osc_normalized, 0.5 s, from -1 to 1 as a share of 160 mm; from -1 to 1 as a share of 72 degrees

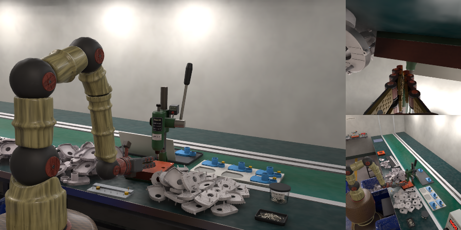R 647 -17 83, 98 -8 -18, 5 98 -18, 1. Base. Camera -725 -763 596, 89 42 -20, 43 -90 3

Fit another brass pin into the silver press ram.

[0.111, -0.006, -0.036, 0.000, -0.082, -0.002, 1.00, 0.000, 0.000, 0.000]
